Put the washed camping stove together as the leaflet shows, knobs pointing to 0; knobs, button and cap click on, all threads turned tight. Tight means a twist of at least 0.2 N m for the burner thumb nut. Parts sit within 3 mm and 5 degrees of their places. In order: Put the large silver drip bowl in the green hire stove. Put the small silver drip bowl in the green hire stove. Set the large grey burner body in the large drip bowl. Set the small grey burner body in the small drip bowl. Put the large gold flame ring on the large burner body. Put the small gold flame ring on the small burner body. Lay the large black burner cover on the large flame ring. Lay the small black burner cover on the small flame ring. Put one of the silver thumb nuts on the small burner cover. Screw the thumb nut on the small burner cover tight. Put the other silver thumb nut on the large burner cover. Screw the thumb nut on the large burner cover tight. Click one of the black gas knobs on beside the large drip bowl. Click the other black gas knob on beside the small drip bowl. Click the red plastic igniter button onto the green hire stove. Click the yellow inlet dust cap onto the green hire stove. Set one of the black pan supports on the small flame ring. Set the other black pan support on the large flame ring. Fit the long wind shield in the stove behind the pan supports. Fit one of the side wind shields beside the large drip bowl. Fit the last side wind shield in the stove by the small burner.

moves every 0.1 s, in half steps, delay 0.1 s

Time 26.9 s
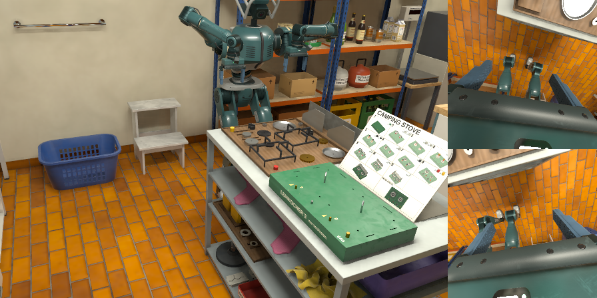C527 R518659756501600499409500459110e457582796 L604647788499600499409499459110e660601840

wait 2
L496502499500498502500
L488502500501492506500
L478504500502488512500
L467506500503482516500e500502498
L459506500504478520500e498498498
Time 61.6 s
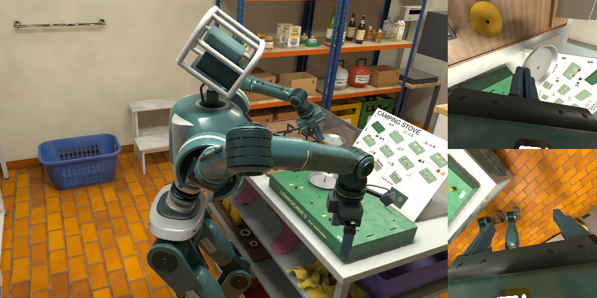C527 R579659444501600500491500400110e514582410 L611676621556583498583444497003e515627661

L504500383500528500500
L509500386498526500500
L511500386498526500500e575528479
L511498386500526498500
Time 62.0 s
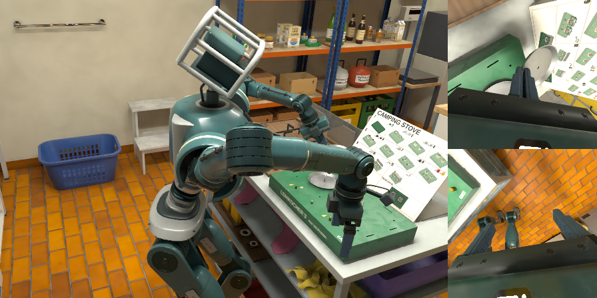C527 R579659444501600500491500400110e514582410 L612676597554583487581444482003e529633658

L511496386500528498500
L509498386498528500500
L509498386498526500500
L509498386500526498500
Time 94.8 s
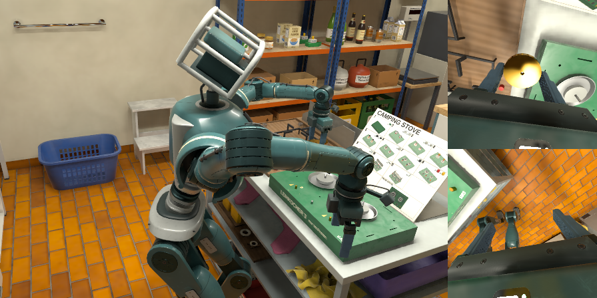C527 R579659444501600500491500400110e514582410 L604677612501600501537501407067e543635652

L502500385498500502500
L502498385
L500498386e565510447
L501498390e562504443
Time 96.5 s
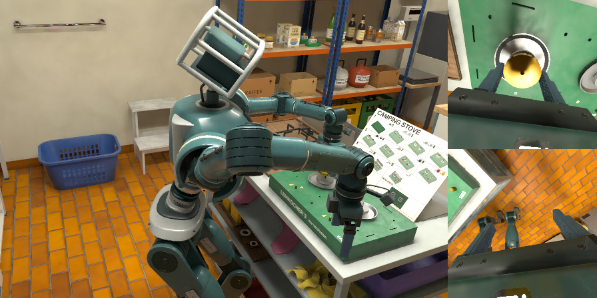C527 R579659444501600500491500400110e514582410 L604683570501600500537500407067e564641633

L500528500
L500526500
L500514500
hold
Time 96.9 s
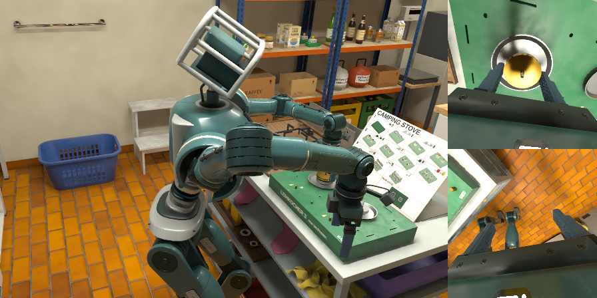C527 R579659444501600500491500400110e514582410 L604688570501600500537500407067e564643633

L500500500
hold
L500500500500500500511
hold
hold
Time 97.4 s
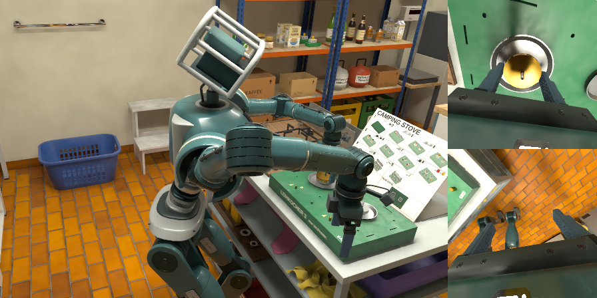C527 R579659444501600500491500400110e514582410 L604688570501600500537500407074e564643633

hold
L500496500
L498476502
L496454511500498500500
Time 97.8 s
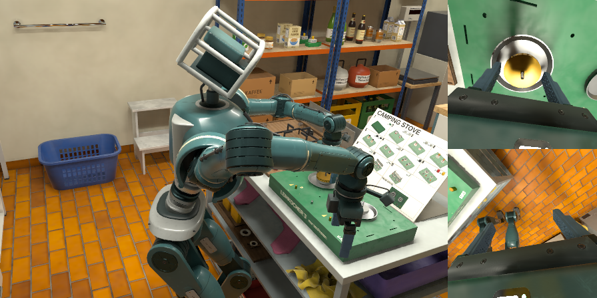C527 R579659444501600500491500400110e514582410 L604687570501600500537500407078e564643633

L485448538500492500500
L472456568500486500500
L463474591500480500500
L458490600500478500500
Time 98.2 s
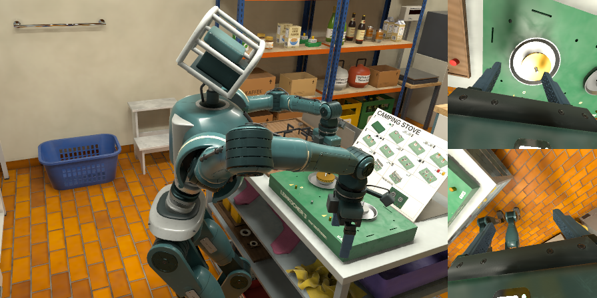C527 R579659444501600500491501400110e514582410 L599678583502600500545499411078e556638643

L457498602500478502500
L459498604500478502500
L459498604500478502500
L459498604500478500500
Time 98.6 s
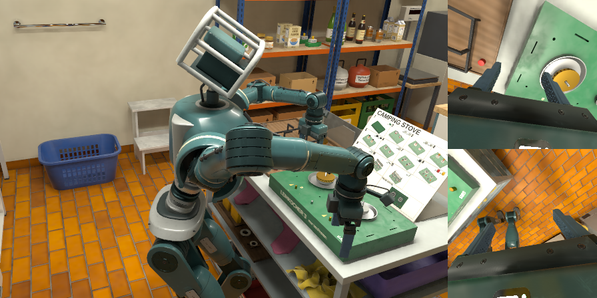C527 R579659444501600500491501400110e514582410 L590677604501600500559500419078e536634655

L457498602500478500500
L457498602500478500500
L459500602500476502500
L459498604500476502500
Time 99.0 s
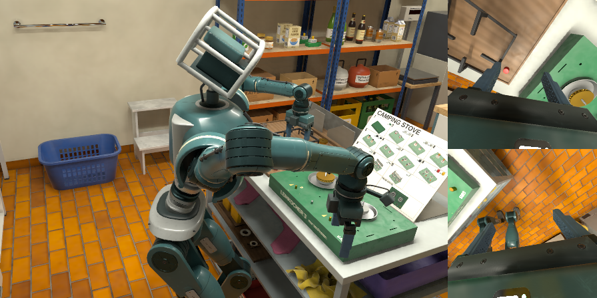C527 R579659444501600501491501400110e514582410 L582677626501600500571499430078e515626661

L459498604500478500500e419470501
L459498604502478500500e424480498
L459498602500478500500e436482494
L457498602500478502500
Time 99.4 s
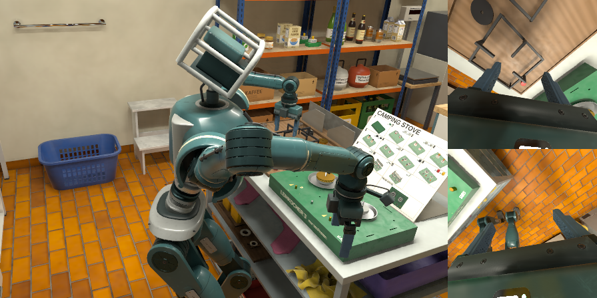C527 R579659444501600500491501400110e514582410 L573677647501600500582499442078e498621661

L457500604500478502500
L459498604502478500500
L459498604502478500500
L457498604500478500500
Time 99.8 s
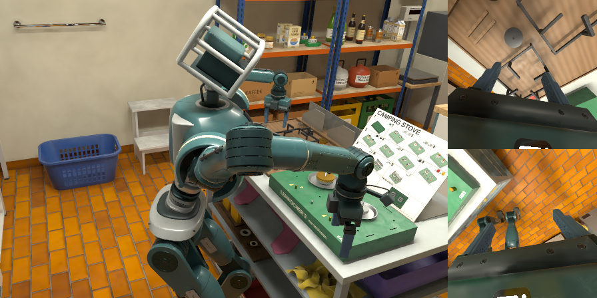C527 R579659444501600500491501400110e514582410 L564676669501600500590500456078e489617659

L457498604500478500500
L459498604500478500500e491502498
L459498602502478502500e502506502
L459498602502478502500e507508503
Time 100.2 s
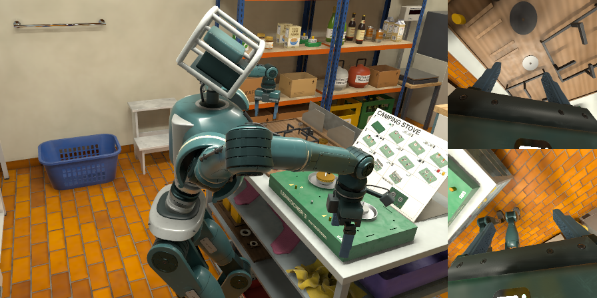C527 R579659444501600500491501400110e514582410 L555676691500600500596499471078e487617658

L459498604502476500500
L459498604500478500500
L462498599500480502500
L465498590502480502500
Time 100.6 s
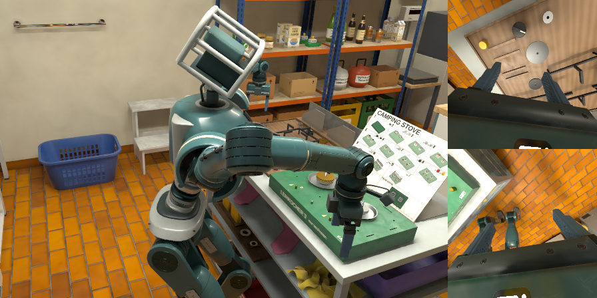C527 R579659444501600500491501400110e514582410 L546676712500600499599500486078e493619660

L473498572502484500500
L480500553502490500500
L491500526
L498500509502498502500
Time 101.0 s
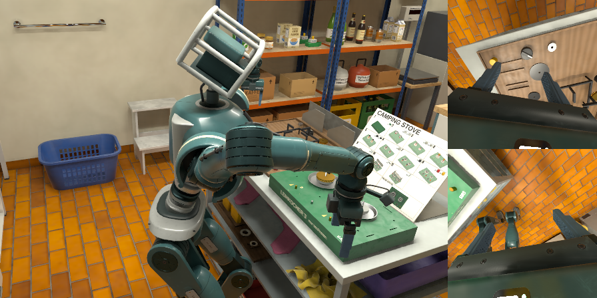C527 R579659444501600500491500400110e514582410 L542676723500600500600500495078e500621661

hold
hold
hold
B497502495
B491506485
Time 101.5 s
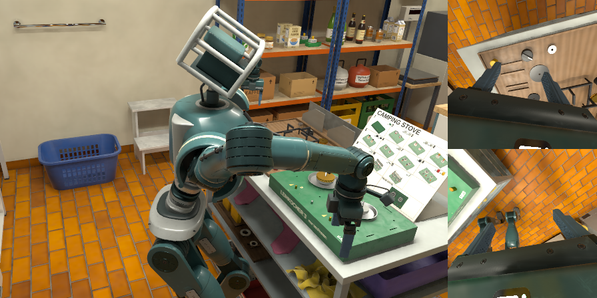C527 R579659444501600500491500400110e514582410 L542676723500600500600500495078e500621661

B483511473
B476515463
B470520453
B465524444
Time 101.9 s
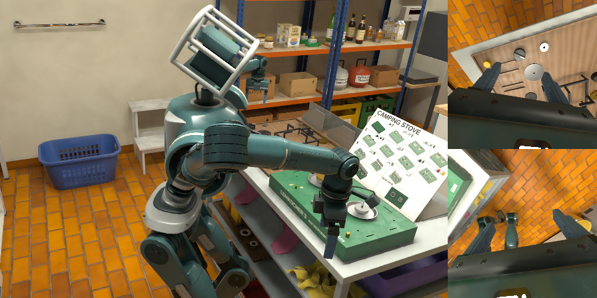C527 R564659442501600500482501402110e493582415 L551675724500600501599500487078e505621666

B461527436
B457530430
B453533424
B451535420
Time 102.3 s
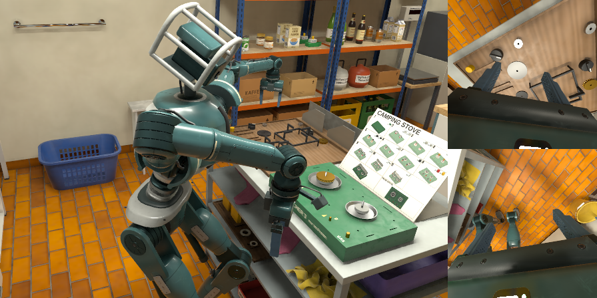C527 R531659443501600500464501407110e455582431 L572675722500600501595500468078e516621674

B450536417
B450536417
B450536418
B452535420
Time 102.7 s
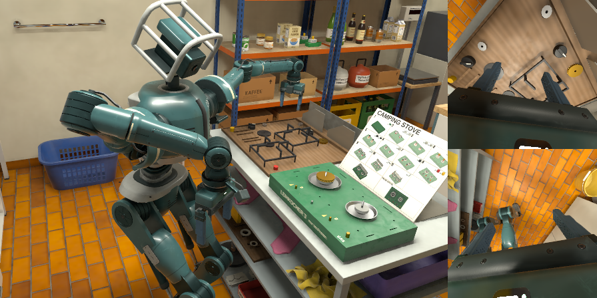C527 R491659453501600500443501418110e414582459 L597675714500600501584500446078e532621681

B454533423
B457530429
B460527436
B465524444
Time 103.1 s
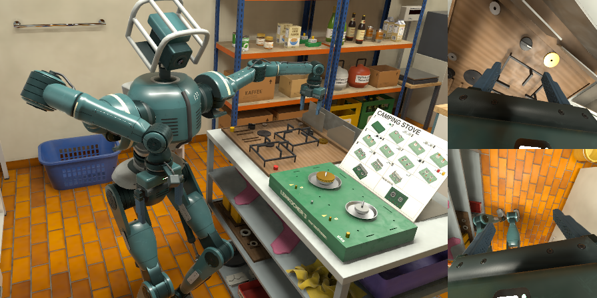C527 R458659470501600500426501432110e385582491 L618676702500600501571500429078e546621684

B470520452
B476515462
B483511472
B490507483
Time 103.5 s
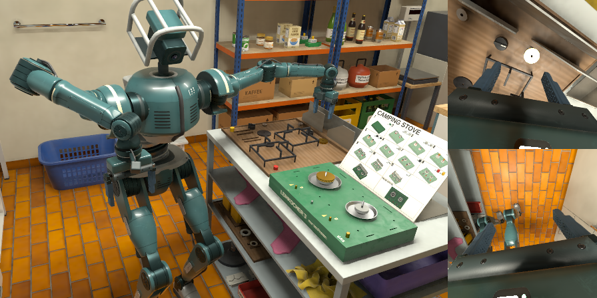C527 R440659484501600499418501442110e371582512 L629676693500600500561500421078e554621684

hold
hold
hold
hold
